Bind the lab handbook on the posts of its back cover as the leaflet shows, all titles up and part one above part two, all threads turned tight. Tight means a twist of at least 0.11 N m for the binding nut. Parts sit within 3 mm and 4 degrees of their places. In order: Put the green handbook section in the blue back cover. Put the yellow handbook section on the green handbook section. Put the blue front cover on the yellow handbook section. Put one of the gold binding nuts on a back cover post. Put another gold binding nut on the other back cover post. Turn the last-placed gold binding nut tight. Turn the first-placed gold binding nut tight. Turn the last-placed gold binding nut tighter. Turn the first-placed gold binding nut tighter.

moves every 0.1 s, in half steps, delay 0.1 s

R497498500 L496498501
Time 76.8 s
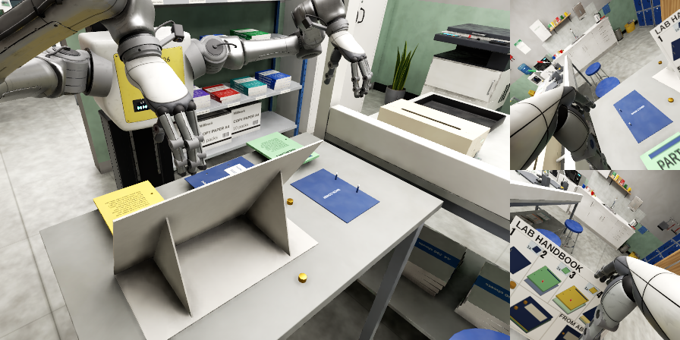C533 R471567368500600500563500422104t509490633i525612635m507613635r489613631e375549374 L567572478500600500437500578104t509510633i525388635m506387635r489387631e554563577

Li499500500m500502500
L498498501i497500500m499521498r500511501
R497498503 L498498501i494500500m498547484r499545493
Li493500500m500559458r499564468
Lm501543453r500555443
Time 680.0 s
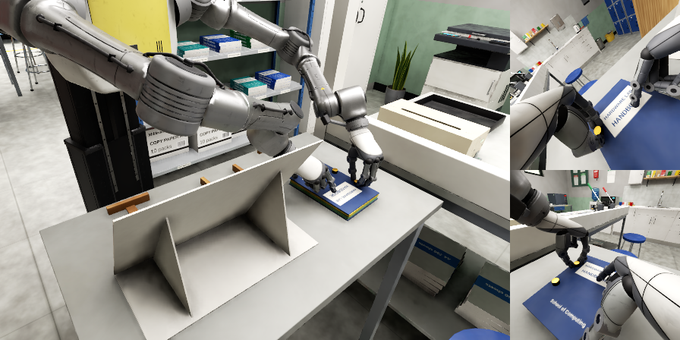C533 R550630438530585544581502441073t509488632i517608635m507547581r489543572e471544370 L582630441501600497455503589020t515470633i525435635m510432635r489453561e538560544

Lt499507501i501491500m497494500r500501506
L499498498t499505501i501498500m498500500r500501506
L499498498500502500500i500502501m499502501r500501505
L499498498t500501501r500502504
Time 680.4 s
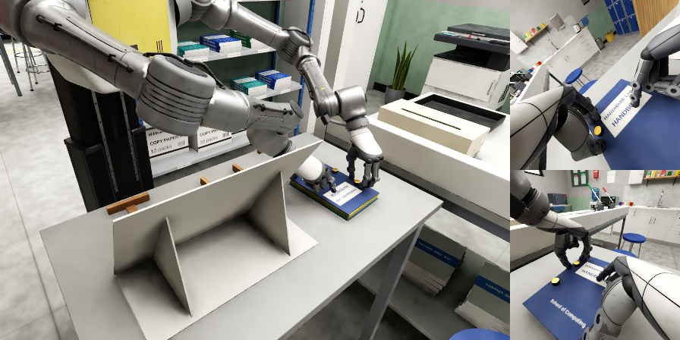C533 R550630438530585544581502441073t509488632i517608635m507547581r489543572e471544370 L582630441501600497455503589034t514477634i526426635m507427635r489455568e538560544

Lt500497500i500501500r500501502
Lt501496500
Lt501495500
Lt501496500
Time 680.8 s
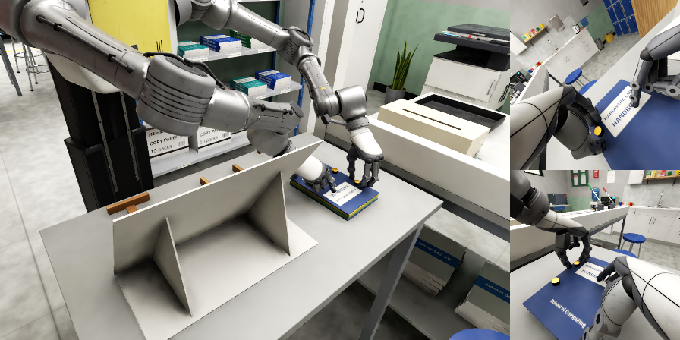C533 R550630438530585544581502441073t509488632i517608635m507547581r489543572e471544370 L582629441501600497456503590031t514475634i526428635m507428636r489457571e538560545

hold
Lt500498500
hold
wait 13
L499502498500486500500
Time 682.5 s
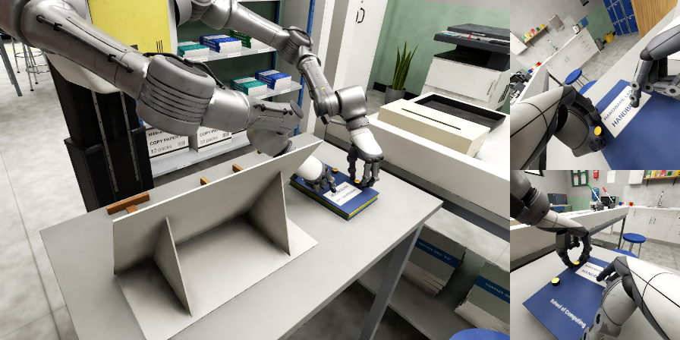C533 R550630438530585544581502441073t509488632i517608635m507547581r489543572e471544370 L582629441501600497456503590027t515471634i526428635m507428636r489457571e538560544

L499502498500468500500t500498500i500501500m500502500
L499502498500452500500t501495500i500505500m500506500
L499502498500446500500t501495500
L499502498502462499500t501495500i500505500m500506500
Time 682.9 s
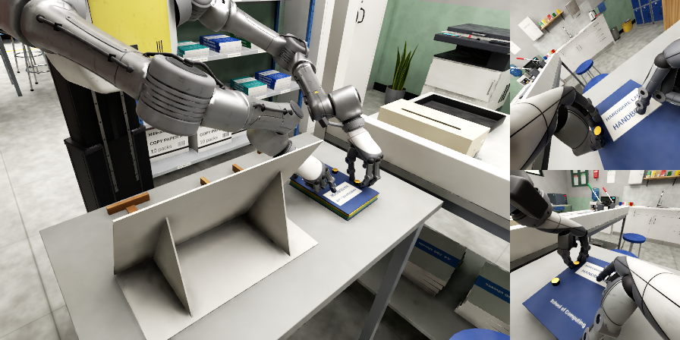C533 R550630438530585544581502441073t509488632i517608635m507547581r489543572e471544370 L582630441501600498436503576021t515468634i526430635m507431636r489457571e535566544

L499502498502484499500t501495500i500505500m500506500
L500502497t500500499i500505500m500506500
Li500505500m500506500
Lt500501499i500505500m500501499
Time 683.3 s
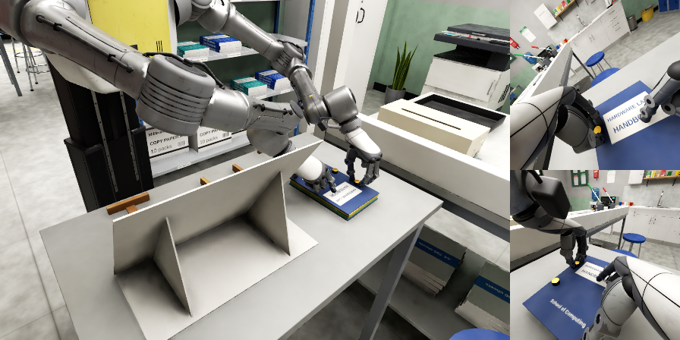C533 R550630438530585544581502441073t509488632i517608635m507547581r489543572e471544370 L582630441502600498427502568014t516467634i526437635m507438636r489457571e533571543

Li500505500
Li500505500
Li500501499m500501499
Lt501488497i498505497m499507497r500500499
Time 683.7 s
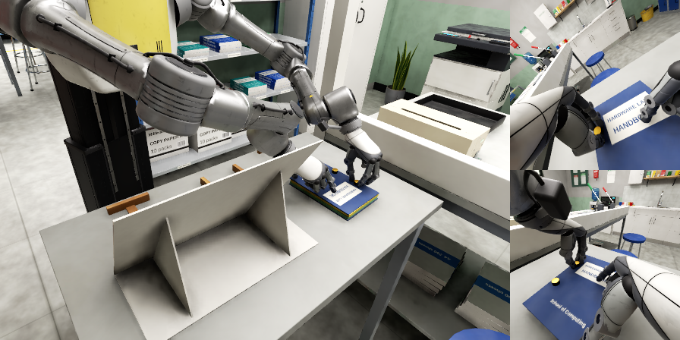C533 R550630438530585544581502441073t509488632i517608635m507547581r489543572e471544370 L582630441502600498427503568012t516468634i526441636m507437635r489457571e533571542

Lt502476492i497511495m499513494r500500497
L499500498500502500500t503468487i496515493m499516492
Lt503470488m499515493r500500497
L499500498500510500500t503471488r500500497
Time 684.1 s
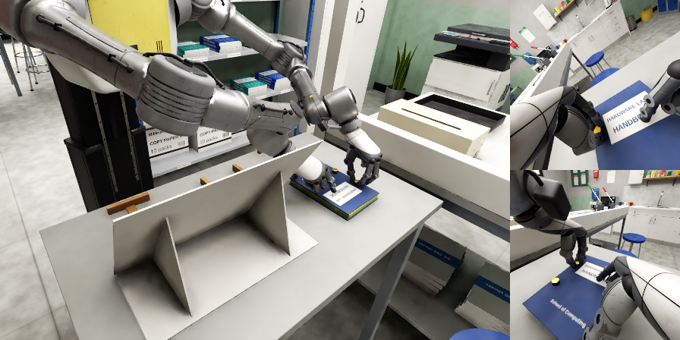C533 R550630438530585544581502441073t509488632i517608635m507547581r489543572e471544370 L582630441502600498428502569008t516465633i525442635m508439635r489457568e533571543

L500500500500516500500t503471488i497514494r500500497
L500500500500522500500t503471488r500500497
L500500500500524500500t503471488r500499497
L500500500500524500500t502471488r500499497
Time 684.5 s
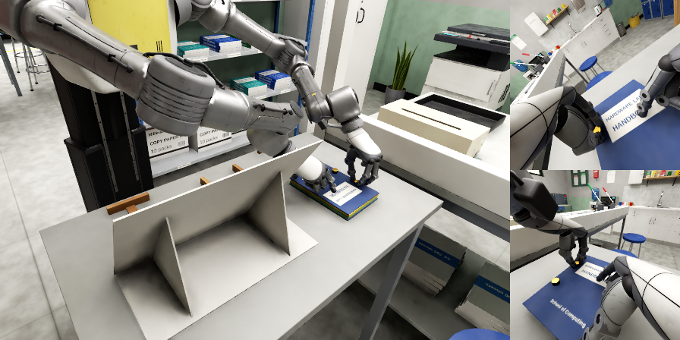C533 R550630438530585544581502441073t509488632i517608635m507547581r489543572e471544370 L582630441502600498436502577008t516465633i525441635m507439635r489457565e534568543

L500498500500524500500t502471488r500499497
L500500500500524500500t502471488r500499498
L502500499498524501500t502471488r500499498
Lt502472488r500499499
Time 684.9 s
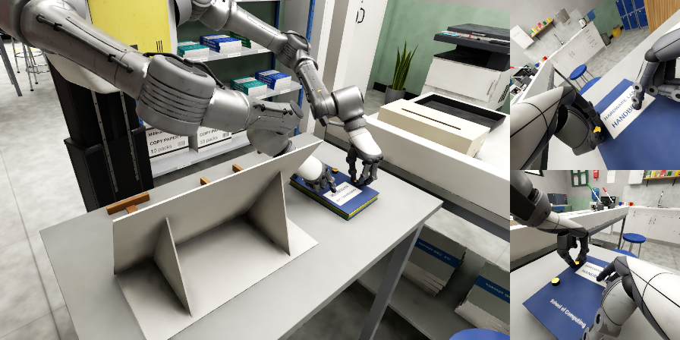C533 R550630438530585544581502441073t509488632i517608635m507547581r489543572e471544370 L582630441501600498452503588008t516464633i525441635m507440635r489455561e537562544

L502500499500506500500t502471489r500498499
Lt502471488
Lt502471488
Lt502471488
Lt501471488
Lt501471488
Lt501471488
Lt500484495i498509497m499508497
Lt500498500i500501500m500501500
Lt500501500i500499500m500499500
hold
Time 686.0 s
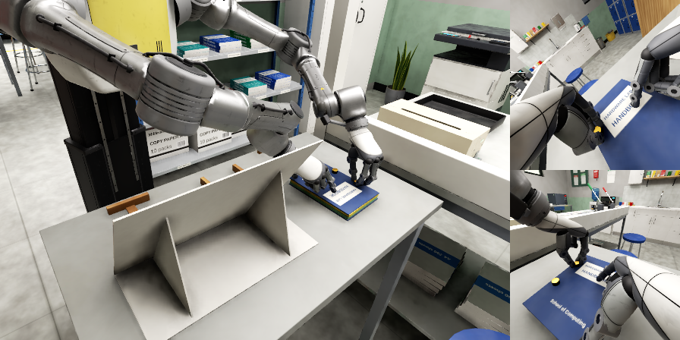C533 R550630438530585544581502441073t509488632i517608635m507547581r489543572e471544370 L582630441501600498454503589010t516466634i526440636m506440635r489453560e537561544

L499500498500502500500t500500499i500499499m500499499
Lm500498500
Lt500503500i500496500m500495500
Lt499507500i500488500m500488500r500502505
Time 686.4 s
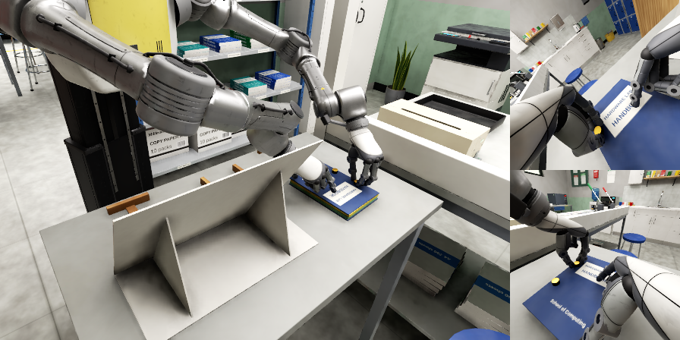C533 R550630438530585544581502441073t509488632i517608635m507547581r489543572e471544370 L582630441501600498455503589013t516468633i526438635m506438635r489453560e538561544

Lt499508500r500503507
L499498498500502500500t499505500i500493500m500494500r500503507
Lt500501501r500501506
Lt500498501r500501504
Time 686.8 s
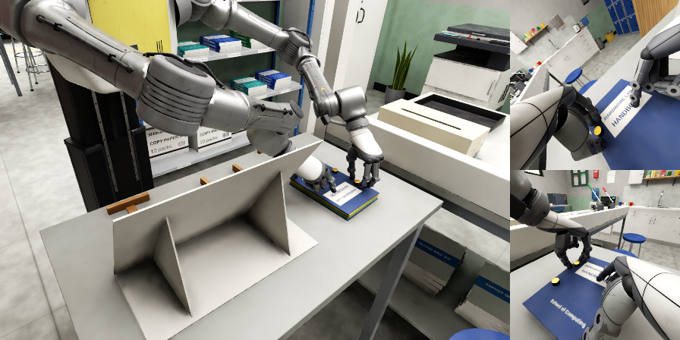C533 R550630438530585544581502441073t509488632i517608635m507547581r489543572e471544370 L582630441501600498456503590031t514475633i526427635m507427635r489456567e538560544

Lt500497500r500500503
Lt501497500
hold
hold
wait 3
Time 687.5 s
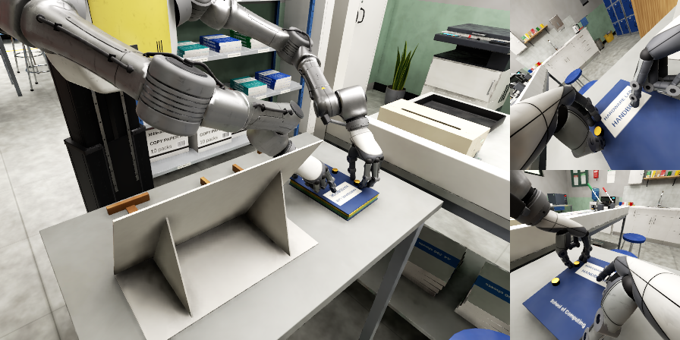C533 R550630438530585544581502441073t509488632i517608635m507547581r489543572e471544370 L582630441501600497456503590027t515471634i526427635m506428635r489456571e538560544

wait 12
L500496500
L498484501
L495472504500498500500
Ri495490502 L483476517500488500500e495492522
L469490532501476502500
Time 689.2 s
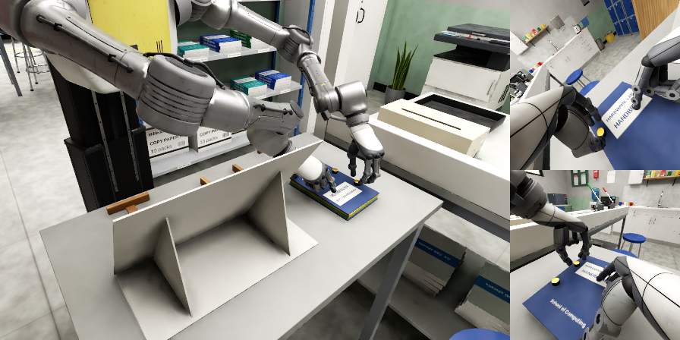C533 R550630438530585544581502441073t509488632i517608635m507547581r489543572e471544370 L582626442501600497455503589027t515471634i526427635m506428635r489456571e538559546

L458498544500468500500
L455500546500466500500
Ri495491501 L458502544500470500500
L466504537501474502500
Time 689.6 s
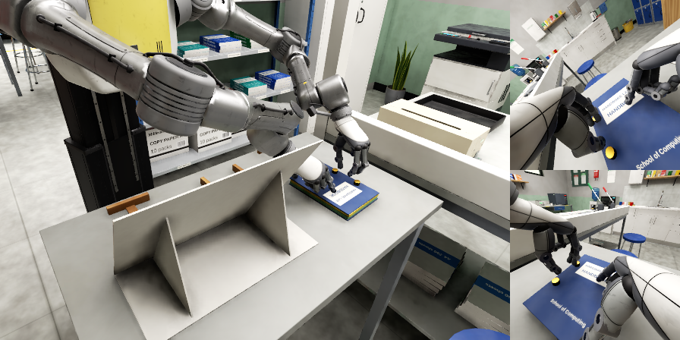C533 R550630438529585544581502442073t509488632i516607636m507547581r489543572e471544370 L574625451502600497436503577027t515471634i526427635m506428635r489456571e532562555

Ri495492500 L475508526501480502500
L485508516500486500500
Ri495492501 L491506508
hold
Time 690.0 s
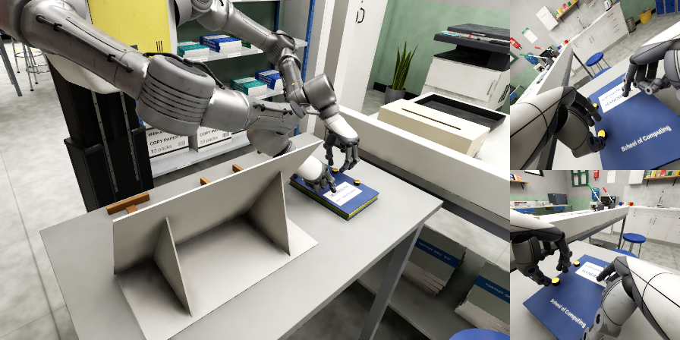C533 R550630438530585544581502442073t509488632i516608635m507547581r489543572e471544370 L569626456502600497427503568027t515471634i526427635m506428635r489456571e527566560

Ri496490501
Ri496490501
hold
hold
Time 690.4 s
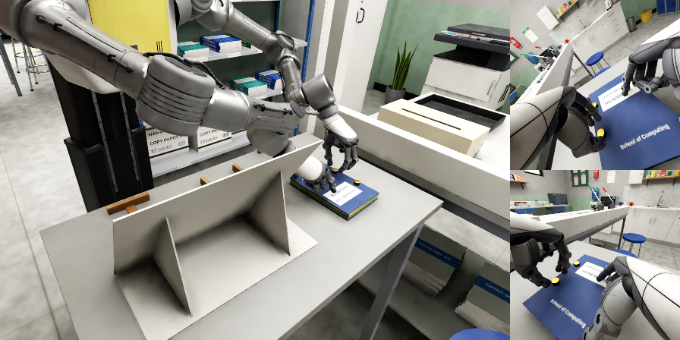C533 R550630438530585544581502441073t509488632i516608635m507547581r489543572e471544370 L569626456502600497427503568027t515471634i526427635m506428635r489456571e527566560

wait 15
L499506498
L499510498
L497512500
L500512500
L500510500
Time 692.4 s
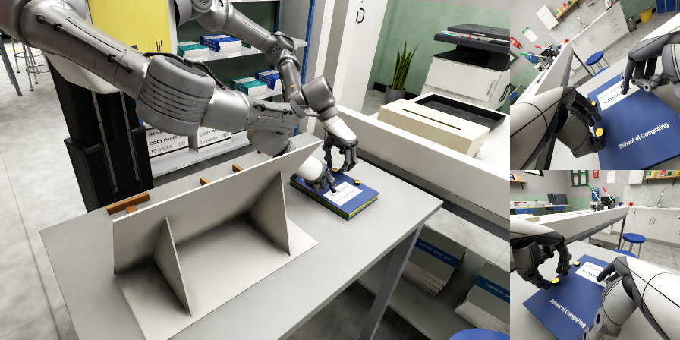C533 R550630438530585544581502441073t509488632i516608635m507547581r489543572e471544370 L569628456502600498427503568027t515471634i526427635m506428635r489456571e526567560

L499508498t500499500i500501500
Lt501496500i500504500m500504500
hold
L500500500t501496500i500504500m500504500
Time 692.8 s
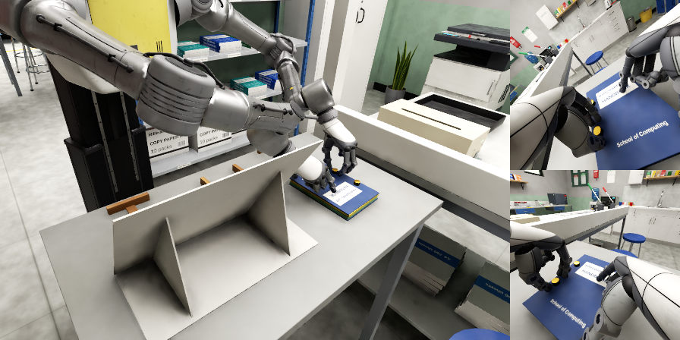C533 R550630438530585544581502441073t509488632i516608635m507547581r489543572e471544370 L569630456502600497427503568025t515470634i526429635m506428635r489456571e526568560

Lt501497500i500504500m500504500
Lt501497500i500504500m500504500
Lt501496500i500504500m500504500
Lt500501500i500505500m500504500
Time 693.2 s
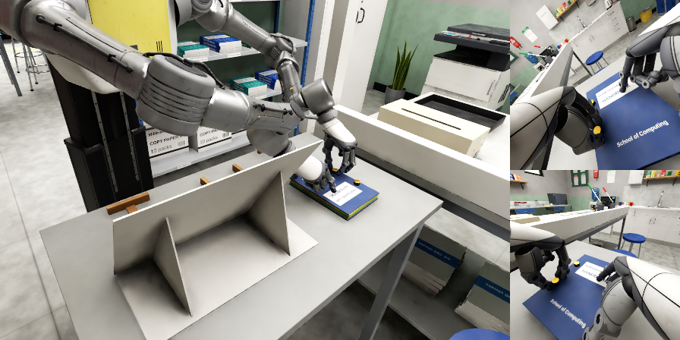C533 R550630438530585544581502441073t509488632i516608635m507547581r489543572e471544370 L569630456502600497427503568016t516466634i526434635m506434635r489456571e526568560

Lm500504500
L502500499502502499500i500505500m500501500
Li500505500m500499500
Li500505500
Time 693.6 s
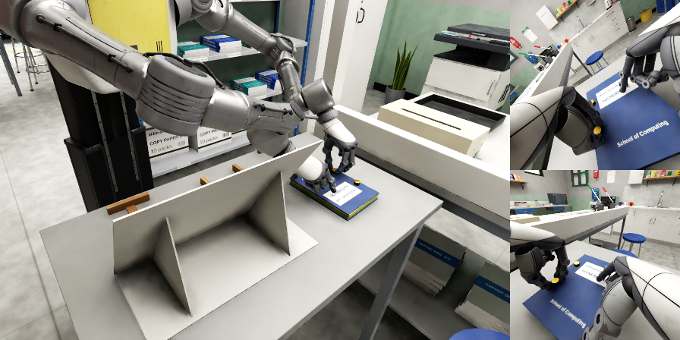C533 R550630438530585544581502441073t509488632i516608635m507547581r489543572e471544370 L569630456502600498427503569013t516467634i526439636m506437635r489456571e526568560

Lt501489497i499504498m500505498r500500499
Lt502481494i498507496m500509496r500500497
L499502498501502502500t501485496i498506497m500507497
L499500498500508500500t501483495i498508497m500507497r500500497
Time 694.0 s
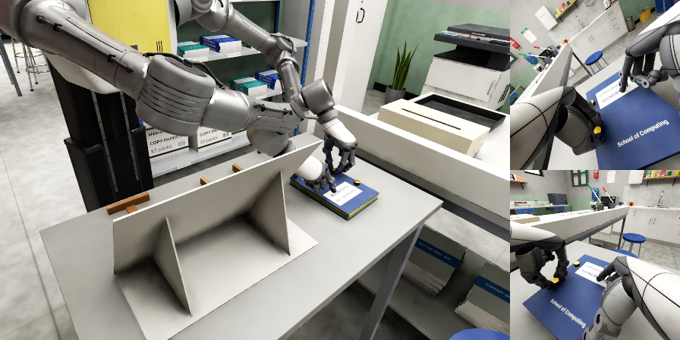C533 R550630438530585544581502441073t509488632i516608635m507547581r489543572e471544370 L569630456502600498428503569010t516465634i526440635m507438634r489456570e526568560

L499500498500516500500t501481494i497510496m499509496r500500497
L500500500500522500500t502479493r500500497
L500500500500524500500t501480493m499510496r500500497
L500500500498524501500t502478492i498511495r500499497
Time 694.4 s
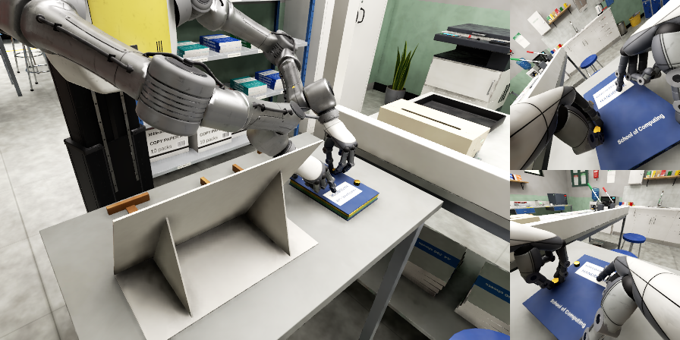C533 R550630438530585544581502441073t509488632i516608635m507547581r489543572e471544370 L569630456502600498436503577009t516464634i525440635m506439634r489456565e528564561

L500500500498524501500t502475490i497513494m500511495r500499497
L502500499500524500500t502473489i497514494m500512494r500499497
L500500497500524500500t502471488i497515494m500513493
L500498497500516500500t502472488r500499498
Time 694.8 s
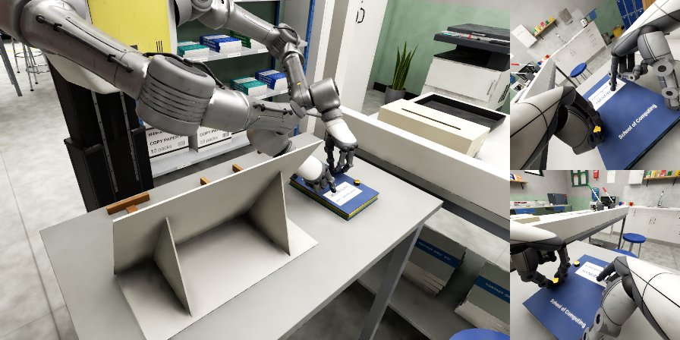C533 R550630438530585544581502441073t509488632i516608635m507547581r489543572e471544370 L569630456501600498448503586008t516464633i525440635m506439634r489455562e530560561

Lt502472488
Lt502472488r500498499
Lt502472488
Lt502472488
Lt502472488
Lt502472488
Lt501472488
Lt500485495i497507497m500507497
Lt500499500i500501500m500501500
Lt500501500i500499500m500499500
hold
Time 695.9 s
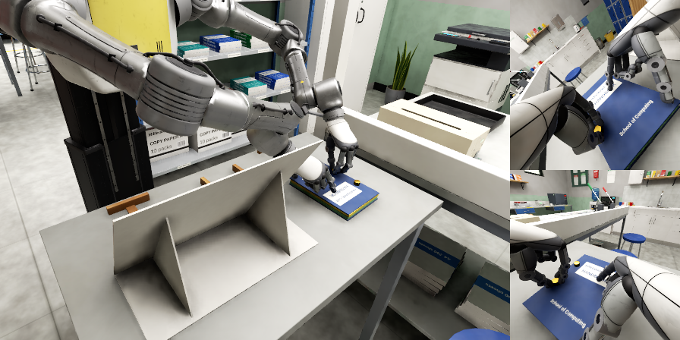C533 R550630438530585544581502441073t509488632i516608635m507547581r489543572e471544369 L569630456501600497454503589010t516465634i527439636m507439635r489453560e531557561

Lt500500499i500499500m500498500
L499500498i500499500
L499500498500502500500t500503500i500495500m500494500
Lt499507500i500490500m500490500r500502505
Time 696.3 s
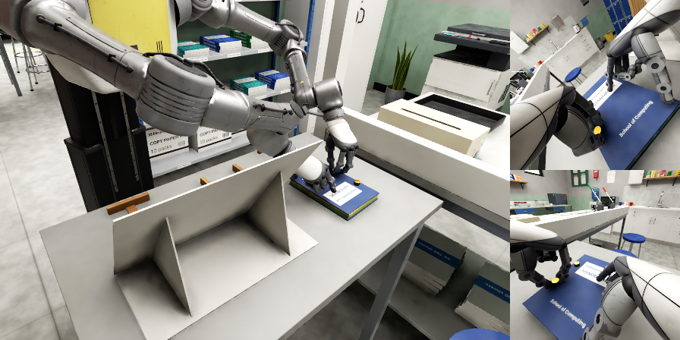C533 R550630438530585544581502441073t509488632i516608635m507547581r489543572e471544370 L569630456501600497455503589013t516467633i527438635m507437635r489453560e531557561

Li499490500
L500498500500502500500t499503500m500495500r500501506
Lt500499500r500501506
Lt500498501r500501505
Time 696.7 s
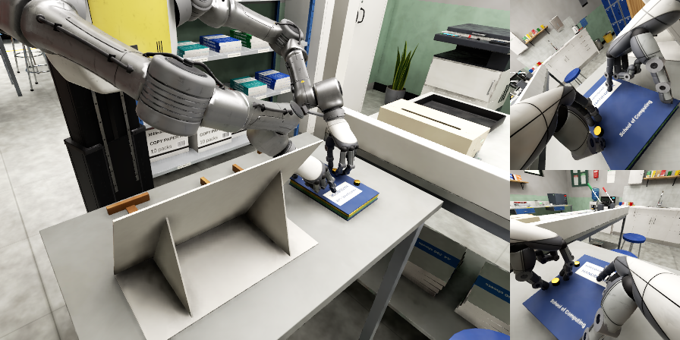C533 R550630438530585544581502441073t509488632i516608635m507547581r489543572e471544370 L569630456501600497456503590029t515473634i526428635m507427635r489455566e531557561

Lr500502504
hold
hold
Lr500500501
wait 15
R494510500 L499484498
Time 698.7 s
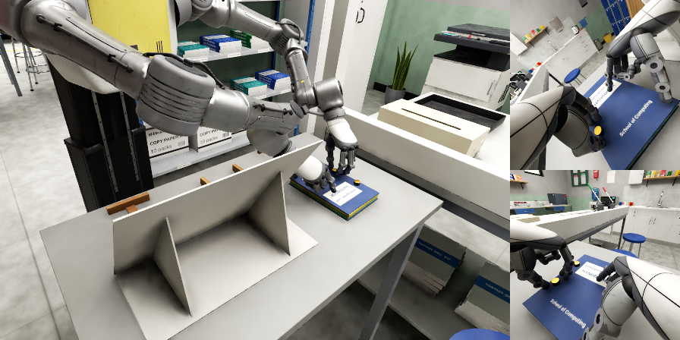C533 R550630438530585544581502441073t509488632i516608635m507547581r489543572e471544370 L569630456501600497456503590027t515471635i526428635m507427635r489457571e531556561

R493492501 L498466501
R484464503 L499444511
R470438508t500500501 L497430524t500501500i500498500m500499501
R458424507t499497500i501507499 L494422536t499505500i500495500m500495501e502424533
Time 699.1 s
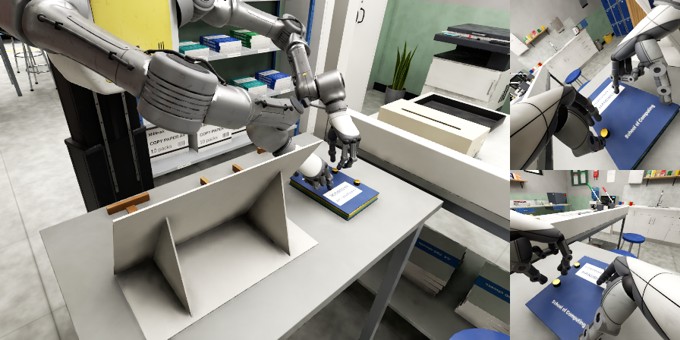C533 R548624438529585544581503441063t509493633i512598636m507547581r489543572e471540367 L570620458501600497456503590028t515471635i526427635m507427635r489457571e532549565

R455426509i502512498 L494428539t499508499i500492500m500492500
R464440507i503512498 L497444534
R475460505t500499500i503507499 L500462524
R487480500 L499480511t500501500m500499500
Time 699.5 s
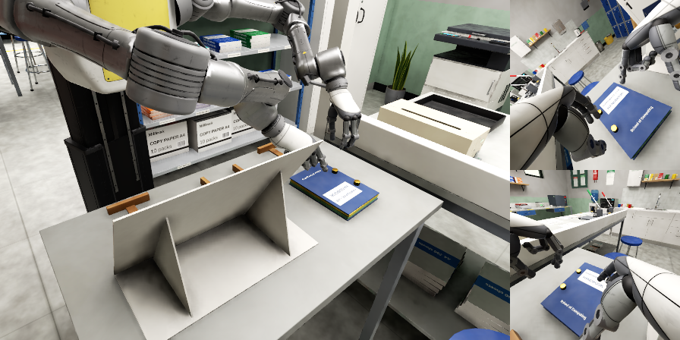C533 R541613440529585544581503441072t509491633i515610634m507547581r489543572e470533363 L569609465502600497456503590042t514478634i526420635m507420635r489457571e531538570

L498492501
hold
L497498500
hold
